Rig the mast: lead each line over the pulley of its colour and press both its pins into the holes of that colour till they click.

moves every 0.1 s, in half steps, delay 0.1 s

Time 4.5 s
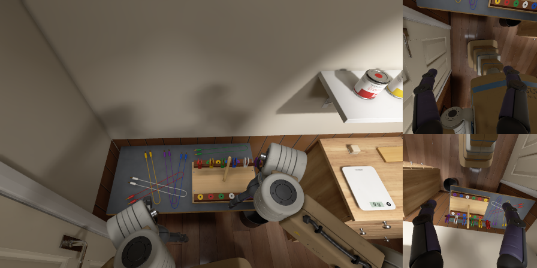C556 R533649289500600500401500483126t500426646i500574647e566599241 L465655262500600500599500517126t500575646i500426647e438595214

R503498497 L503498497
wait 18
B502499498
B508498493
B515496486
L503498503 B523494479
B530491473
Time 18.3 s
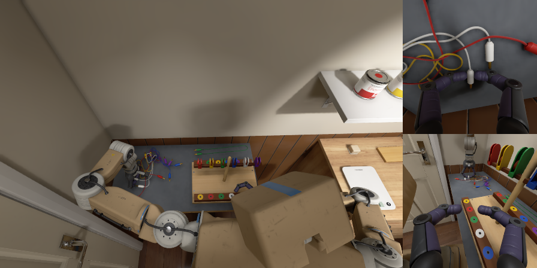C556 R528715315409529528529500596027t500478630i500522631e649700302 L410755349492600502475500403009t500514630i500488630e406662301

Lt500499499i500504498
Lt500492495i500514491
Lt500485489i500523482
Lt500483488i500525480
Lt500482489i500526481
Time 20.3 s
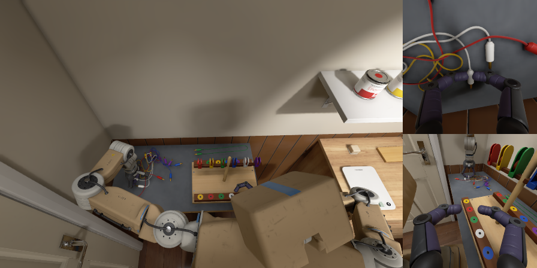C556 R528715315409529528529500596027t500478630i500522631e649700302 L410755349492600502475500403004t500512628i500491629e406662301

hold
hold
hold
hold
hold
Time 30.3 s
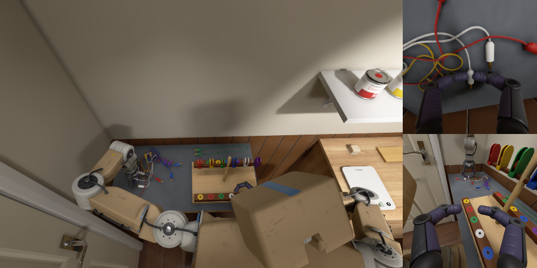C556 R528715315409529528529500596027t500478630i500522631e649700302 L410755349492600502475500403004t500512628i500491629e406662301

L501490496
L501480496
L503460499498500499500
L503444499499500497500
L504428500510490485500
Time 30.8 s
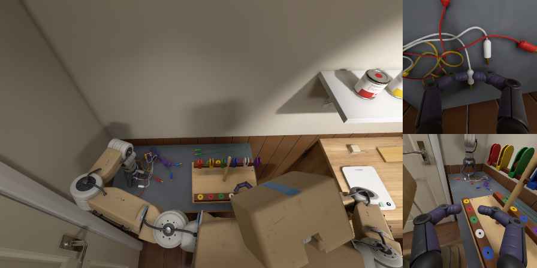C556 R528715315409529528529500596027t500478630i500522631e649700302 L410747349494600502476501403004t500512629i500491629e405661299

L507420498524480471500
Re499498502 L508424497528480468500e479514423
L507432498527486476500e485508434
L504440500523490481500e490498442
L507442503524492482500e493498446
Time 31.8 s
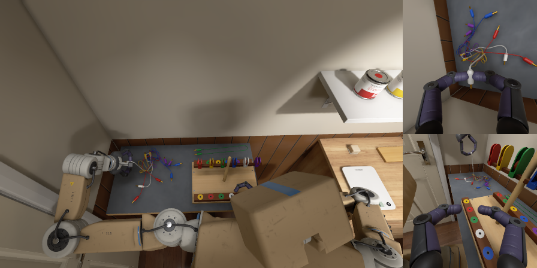C556 R528715315409529528529500596027t500478630i500522631e649699302 L418700353527579555493559420004t500512629i500491629e401660264

L531360514545522501500e508474462
L531358514545524501500
L531356514548522499500
L532356512548520498500
L528358511552518495500
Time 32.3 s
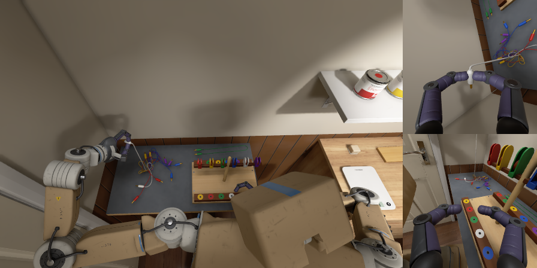C556 R528715315409529528529500596027t500478630i500522631e649699302 L424668357538556574481583448004t500512629i500491629e402657258

L524358510553516491500
L519360507553512485500
L515360506555510481500
L509362504554508478500
L506360502555508476500
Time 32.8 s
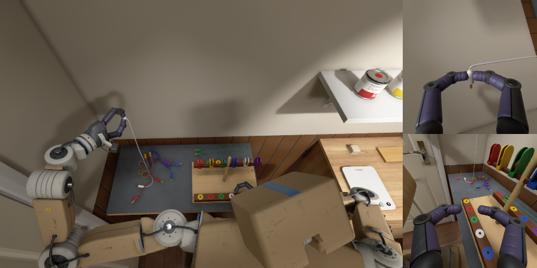C556 R528715315409529528529500596027t500478630i500522631e649699302 L429631360550512586489599493004t500512629i500491629e401662260

L502360501556510473500
L500364500552512471500
L500364500551516469500
L501372503547518469500
L501384503542520469500
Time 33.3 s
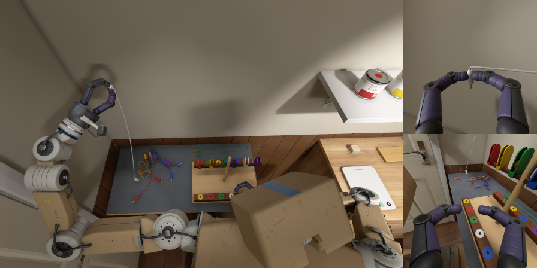C556 R528715315409529528530500596027t500478630i500522631e649699302 L429596360557462573515592536004t500512629i500491629e400666271

L501402503536520473500
L502422501529518477500
L502440501518514481500
L503458499509506488500t500484491i500527476
L503474497502498494500
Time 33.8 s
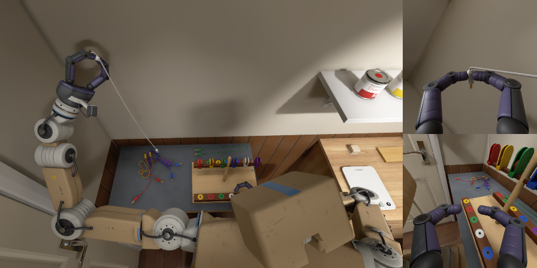C556 R528715315409529528529500596027t500478630i500522631e649699302 L429577360557439555535579550004t500512629i500491629e401662281

L503488497499496497500
hold
hold
hold
hold
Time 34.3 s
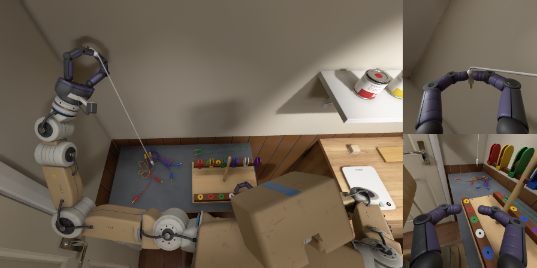C556 R528715315409529528529500596027t500478630i500522631e649699302 L429576360555439557536579550004t500512629i500491629e401662281

hold
hold
hold
hold
hold
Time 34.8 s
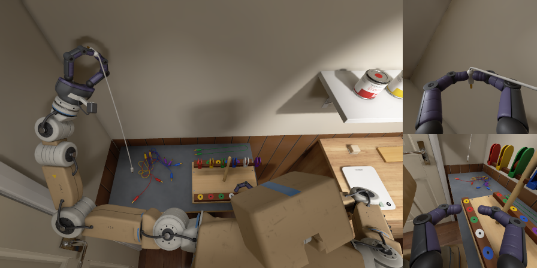C556 R528715315409529528529500596027t500478630i500522631e649699302 L429576360555439557536579550004t500512629i500491629e401662281

hold
hold
hold
hold
hold
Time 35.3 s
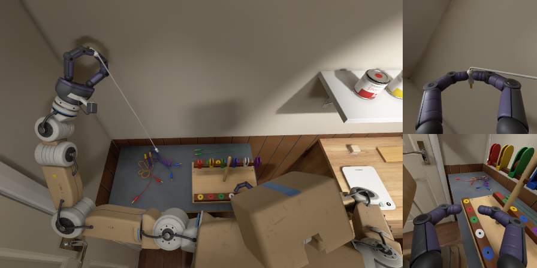C556 R528715315409529528529500596027t500478630i500522631e649699302 L429576360555439557536579550004t500512629i500491629e401662281

hold
hold
hold
hold
hold
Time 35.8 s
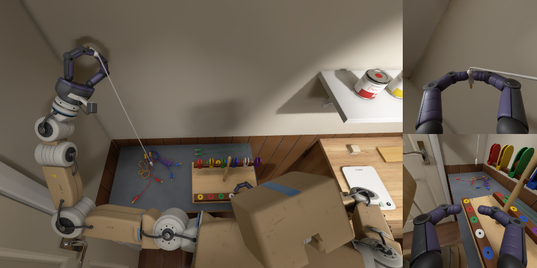C556 R528715315409529528529500596027t500478630i500522631e649699302 L429576360555439557536579550004t500512629i500491629e401662281

hold
hold
hold
hold
hold
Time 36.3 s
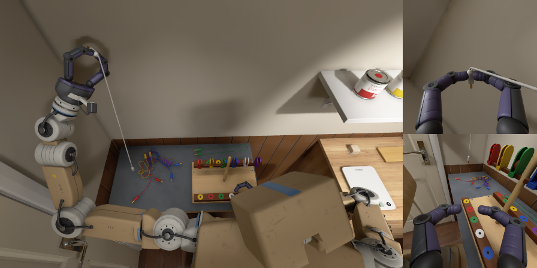C556 R528715315409529528529500596027t500478630i500522631e649699302 L429576360555439557536579550004t500512629i500491629e401662281

hold
hold
hold
hold
hold
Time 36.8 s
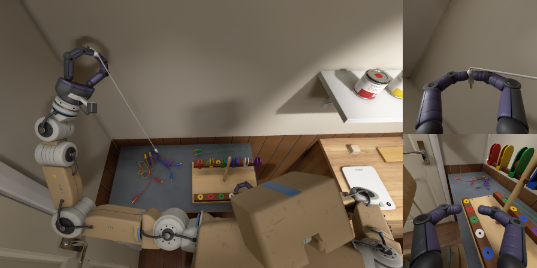C556 R528715315409529528529500596027t500478630i500522631e649699302 L429576360555439557536579550004t500512629i500491629e401662281

hold
hold
hold
hold
hold
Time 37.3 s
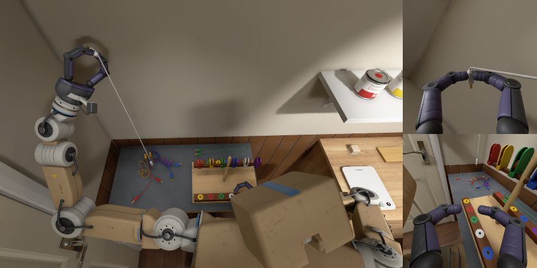C556 R528715315409529528529500596027t500478630i500522631e649699302 L429576360555439557536579550004t500512629i500491629e401662281

hold
hold
hold
hold
hold
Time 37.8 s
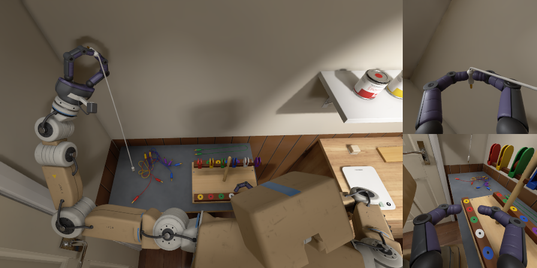C556 R528715315409529528529500596027t500478630i500522631e649699302 L429576360555439557536579550004t500512629i500491629e401662281

hold
hold
hold
hold
hold
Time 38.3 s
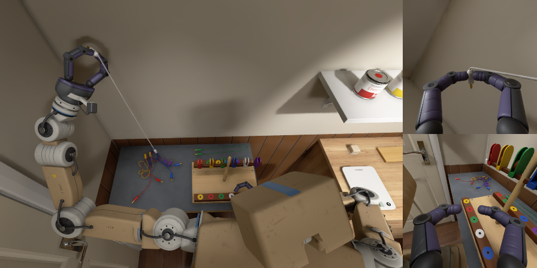C556 R528715315409529528529500596027t500478630i500522631e649699302 L429576360555439557536579550004t500512629i500491629e401662281

hold
hold
hold
hold
hold
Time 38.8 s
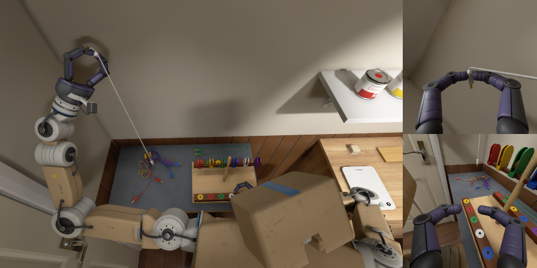C556 R528715315409529528529500596027t500478630i500522631e649699302 L429576360555439557536579550004t500512629i500491629e401662281

hold
hold
hold
hold
hold
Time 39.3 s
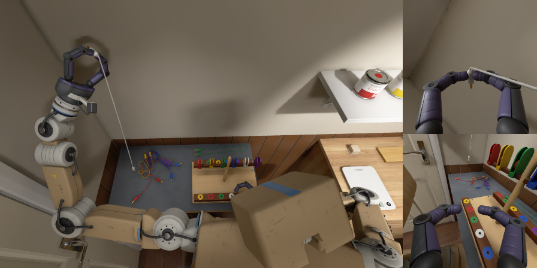C556 R528715315409529528529500596027t500478630i500522631e649699302 L429576360555439557536579550004t500512629i500491629e401662281

hold
hold
hold
hold
hold
